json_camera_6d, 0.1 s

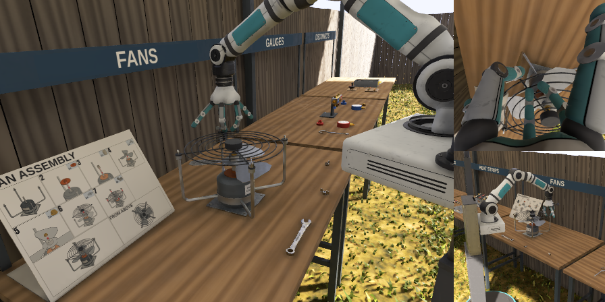R 0 -88 1111, 5 93 35, 35 31 -88, 33, tips 0 -27 147, 112 -36 129, 14 20 146, -14 19 146, -113 -36 129. Base. Camera 526, -6 -94 -35
{"arm": {"position": [0.000, -0.088, 1.111], "rotation": [0.934, -0.173, 0.314, 0.354, 0.312, -0.882], "gripper": 0.033, "thumb": [0.000, -0.027, 0.147], "index": [0.112, -0.036, 0.129], "middle": [0.014, 0.020, 0.146], "ring": [-0.014, 0.019, 0.146], "little": [-0.113, -0.036, 0.129]}, "base": [0.000, 0.000, 0.000]}

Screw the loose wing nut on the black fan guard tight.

{"arm": {"position": [-0.006, -0.080, 1.091], "rotation": [0.959, -0.149, 0.243, 0.279, 0.324, -0.904], "gripper": 0.032, "thumb": [0.000, -0.024, 0.146], "index": [0.112, -0.036, 0.130], "middle": [0.014, 0.020, 0.146], "ring": [-0.013, 0.019, 0.146], "little": [-0.112, -0.036, 0.130]}, "base": [0.000, 0.000, 0.000]}
